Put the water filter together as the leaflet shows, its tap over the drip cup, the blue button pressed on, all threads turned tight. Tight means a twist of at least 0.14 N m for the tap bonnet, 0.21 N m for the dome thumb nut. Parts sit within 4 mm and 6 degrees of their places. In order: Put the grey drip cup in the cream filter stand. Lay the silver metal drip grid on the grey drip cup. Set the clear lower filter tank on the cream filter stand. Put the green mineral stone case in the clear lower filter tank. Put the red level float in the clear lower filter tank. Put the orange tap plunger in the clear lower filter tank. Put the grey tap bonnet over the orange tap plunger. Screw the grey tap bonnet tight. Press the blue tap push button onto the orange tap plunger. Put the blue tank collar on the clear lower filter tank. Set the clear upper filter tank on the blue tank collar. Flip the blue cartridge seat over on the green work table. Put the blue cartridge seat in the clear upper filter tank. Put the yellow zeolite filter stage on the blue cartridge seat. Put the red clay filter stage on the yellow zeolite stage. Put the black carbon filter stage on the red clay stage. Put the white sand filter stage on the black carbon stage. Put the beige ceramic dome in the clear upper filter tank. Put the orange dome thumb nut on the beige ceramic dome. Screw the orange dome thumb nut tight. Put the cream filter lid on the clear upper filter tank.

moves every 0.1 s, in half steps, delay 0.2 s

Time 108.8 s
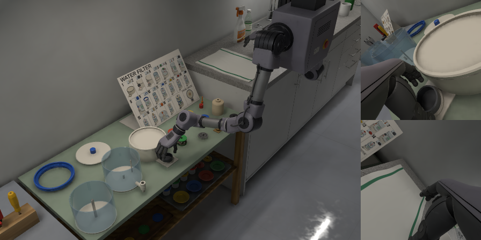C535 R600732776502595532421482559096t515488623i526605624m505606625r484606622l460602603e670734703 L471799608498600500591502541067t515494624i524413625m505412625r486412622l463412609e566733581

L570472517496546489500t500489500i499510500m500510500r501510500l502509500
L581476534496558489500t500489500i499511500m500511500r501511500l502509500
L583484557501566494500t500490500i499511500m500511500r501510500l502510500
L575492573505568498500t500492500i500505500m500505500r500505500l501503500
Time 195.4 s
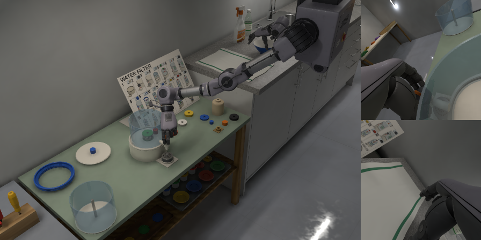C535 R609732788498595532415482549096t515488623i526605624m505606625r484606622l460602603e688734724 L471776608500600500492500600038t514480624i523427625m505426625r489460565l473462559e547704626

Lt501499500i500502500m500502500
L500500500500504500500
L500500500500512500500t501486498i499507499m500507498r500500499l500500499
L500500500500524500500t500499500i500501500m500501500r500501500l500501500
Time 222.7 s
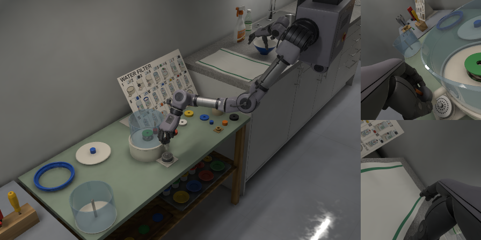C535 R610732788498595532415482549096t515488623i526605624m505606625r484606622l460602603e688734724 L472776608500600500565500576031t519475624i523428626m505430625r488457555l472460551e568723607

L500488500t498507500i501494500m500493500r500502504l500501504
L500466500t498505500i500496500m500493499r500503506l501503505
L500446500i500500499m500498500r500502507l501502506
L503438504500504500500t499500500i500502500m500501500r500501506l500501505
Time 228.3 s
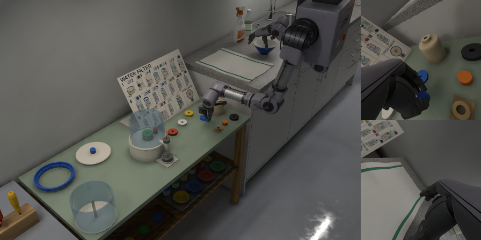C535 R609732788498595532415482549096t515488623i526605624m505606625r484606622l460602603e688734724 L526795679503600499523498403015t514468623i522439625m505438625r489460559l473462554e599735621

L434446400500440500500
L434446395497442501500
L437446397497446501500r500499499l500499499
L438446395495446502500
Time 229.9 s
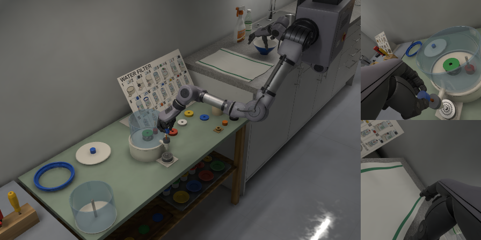C535 R609732788498595532415482549096t515488623i526605624m505606625r484606622l460602603e688734724 L472761608500600501598500522014t515468623i522440625m505438625r488457556l472460551e573721585

hold
L500508500
L499514502
L499516502
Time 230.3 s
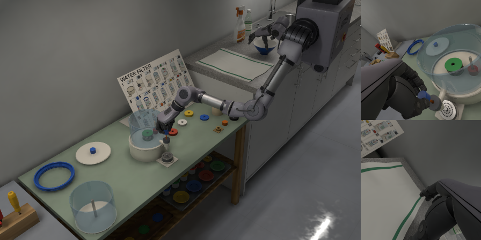C535 R610732788498595532415482549096t515488623i526605624m505606625r484606622l460602603e688734724 L471762608500600501597500525014t516468624i522439625m505439625r488457556l472460551e572721586

L500516500
L500516500
L502516501
L502510501
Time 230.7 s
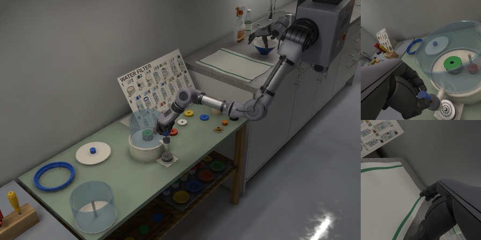C535 R609732788498595532415482549096t515488623i526605624m505606625r484606622l460602603e688734724 L471765608500600501597500524014t516468624i522439625m505439625r488457556l472460551e573722587

L500504500
hold
hold
L500502500
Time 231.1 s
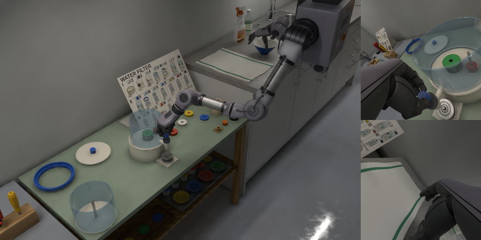C535 R609732788498595532415482549096t515488623i526605624m505606625r484606622l460602603e688734724 L471767608500600501597500524014t516468624i522439625m505439625r488457556l472460551e573723588

L501504503
L500508504
L502512505
L502514505
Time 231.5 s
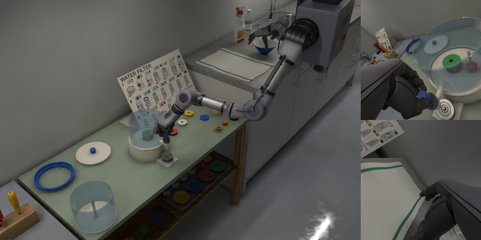C535 R609732788498595532415482549096t515488623i526605624m505606625r484606622l460602603e688734724 L471768609500600501597500524014t516468624i522439625m505439625r488457556l472460551e573723588

L504516506
L505518507
L505520507
hold
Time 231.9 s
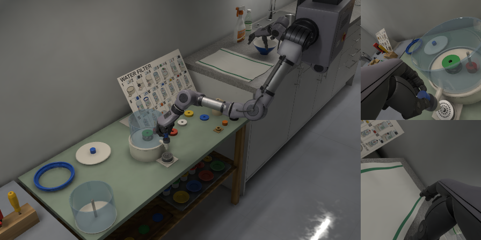C535 R609732788498595532415482549096t515488623i526605624m505606625r484606622l460602603e688734724 L471768609500600500597500524014t516468624i522440625m505439624r488457556l472460551e573723590

L505518507
Lt507453470m500524486
hold
L506518505
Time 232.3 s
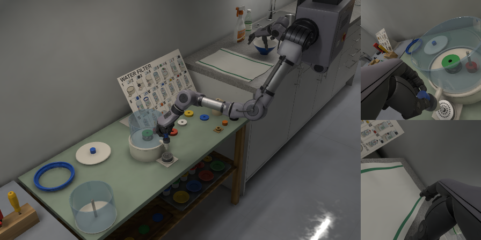C535 R609732788498595531415482549096t515488623i526605624m505606625r484606622l460602603e688734724 L471768609499600500597501524014t516468624i522440625m505439624r488457556l472460551e573723590

L506512501
L504506497
L503502495
L502498492
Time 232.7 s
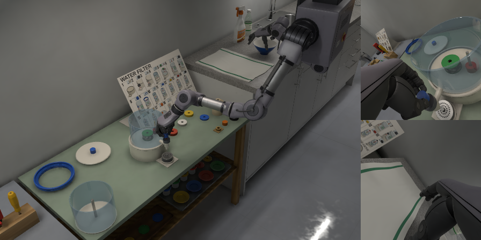C535 R609732788498595531415482549096t515488623i526605624m505606625r484606622l460602603e688734724 L471768609500600500597500524014t514468623i522440625m505438624r488457556l472460551e573723590

hold
hold
L501500498
hold
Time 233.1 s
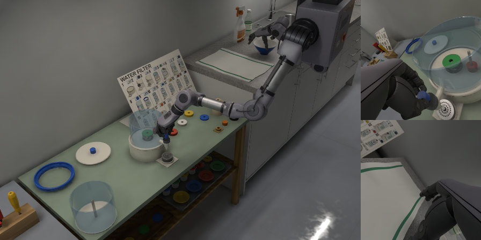C535 R609732788498595532415482549096t515488623i526605624m505606625r484606622l460602603e688734724 L471768608500600501597500524014t514468623i522440625m505438625r488457556l472460551e573723588

hold
L497500496500502500500
L496500494500504500500
hold
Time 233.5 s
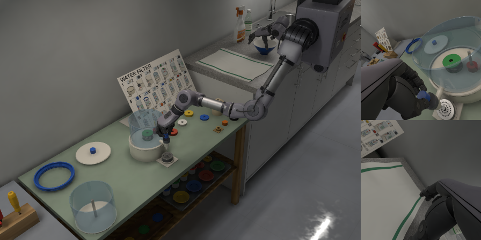C535 R609732788498595532415482549096t515488623i526605624m505606625r484606622l460602603e688734724 L471768608500600501597500524014t514468623i522440625m505438625r488457556l472460551e573723588

hold
hold
hold
Lt507458477i498523490m500522489
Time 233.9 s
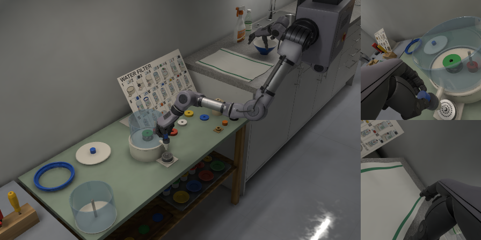C535 R609732788498595532415482549096t515488623i526605624m505606625r484606622l460602603e688734724 L471768608500600501597500523014t514468623i522440625m505438625r488457556l472460551e573722587

L500498500t502481493i499510496m500510496
Lt500501500i500499500m500501500
Lm500500499
Lm500499500
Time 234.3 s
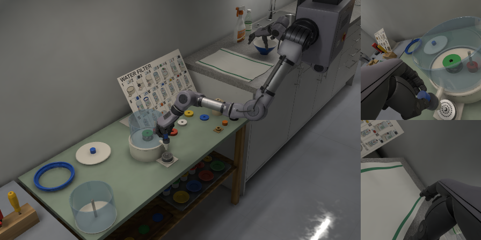C535 R609732788498595532415482549096t515488623i526605624m505606625r484606622l460602603e688734724 L471768608500600501597500523015t514468623i522439625m505438625r488457556l472460551e573722587

L500498500t500499500i500499500
L500496500t500501500i500498500m500498500
L500490500t501505500i501494500m500494500r500501502l500501502
L500482500500502500500t501509500i501490499m500489499r500501505l500501504
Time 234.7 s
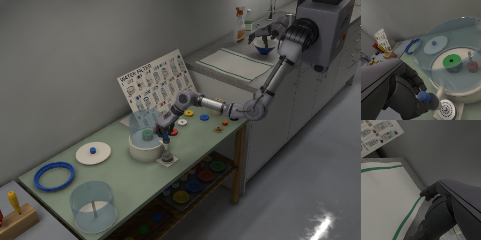C535 R609732788498595532415482549096t515488623i526605624m505606625r484606622l460602603e688734724 L471767608500600501597500523019t514471624i522437625m505436625r488457556l472460551e573722587

L500474496i501491500m500491500r500503506l500501505
L502478474498508499500m500496500r500502506l500501505
L504488451497516496500r500501505l500501504
L509514424498526495500r500500504l500501503
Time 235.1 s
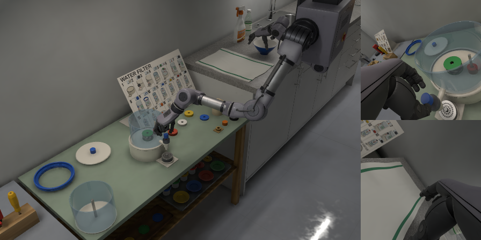C535 R609732788498595532415482549096t515488623i526605624m505606625r484606622l460602603e688734724 L471764607500600501598500522036t515479624i523428625m505427625r488459560l473461554e572721586

L511540410500532496500t500500501l500501502
L518566402502534496500
L520576405501532498500l500500501
L524576416502528501500
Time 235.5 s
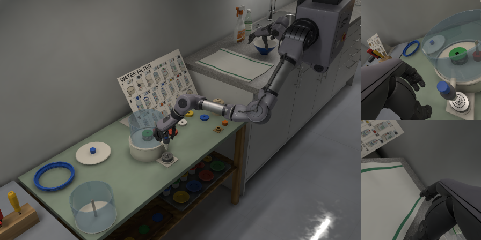C535 R609732788497595531415482549096t515488623i526605624m505606625r484606622l460602603e688734724 L472766594503600499600497506039t515480624i523426625m505426625r489460565l473462559e574714570

L524572425502524505500
L518560446501516507500
L512548468502510505500
L505526489
